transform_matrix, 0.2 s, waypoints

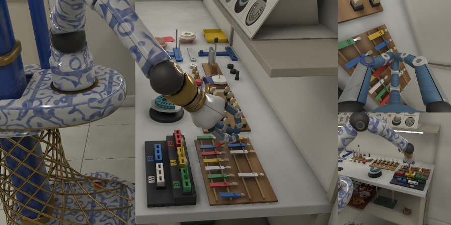R 515 -385 82, 69 16 -70, 49 -82 30, 4, tips 0 -11 147, 6 4 145, -9 7 147. Base. Camera 284 -1126 596, 8 85 -52, 100 -8 0
matrix: 0.525 0.492 0.695 0.515 0.557 -0.815 0.157 -0.385 0.644 0.305 -0.702 0.082; gripper: 0.004; thumb: 0.000 -0.011 0.147; index: 0.006 0.004 0.145; middle: -0.009 0.007 0.147
base: 0.000 0.000 0.000

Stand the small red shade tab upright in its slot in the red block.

matrix: 0.387 0.488 0.782 0.497 0.549 -0.804 0.230 -0.376 0.741 0.340 -0.579 0.096; gripper: 0.000; thumb: 0.000 -0.008 0.146; index: 0.006 0.003 0.145; middle: -0.006 0.003 0.145
